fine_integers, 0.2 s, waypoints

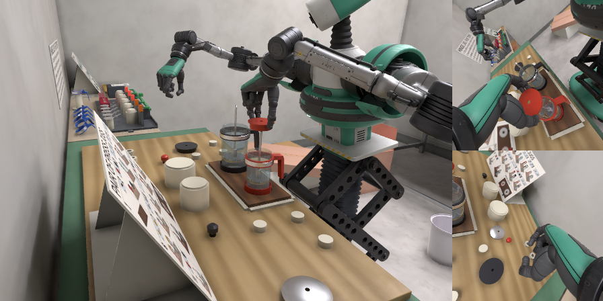R 512 -278 225, 0 0 -100, 77 64 0, 14, tips 17 26 106, 17 67 108, 6 43 74, -10 40 66, -22 39 60. L 383 115 237, 0 0 -100, 0 100 0, 63, tips 15 -9 124, 24 -86 126, 6 -87 125, -10 -43 56, -22 -42 51. Base. Camera 799 831 466, -38 -85 -36, -92 40 1
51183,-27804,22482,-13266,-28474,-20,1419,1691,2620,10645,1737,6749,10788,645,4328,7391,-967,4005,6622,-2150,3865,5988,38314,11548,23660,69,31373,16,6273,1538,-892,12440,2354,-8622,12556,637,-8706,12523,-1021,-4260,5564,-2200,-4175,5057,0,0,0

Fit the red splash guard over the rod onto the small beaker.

51213,-27804,22463,-13265,-28474,-12,1460,1680,2609,10643,1735,6742,10791,646,4367,7339,-972,4005,6592,-2133,3863,5997,38214,11564,22615,63,31458,-39,4775,1592,-2008,12410,2288,-8129,12556,645,-7970,12442,-1058,-4204,5595,-2159,-4176,5051,-3,6,-1
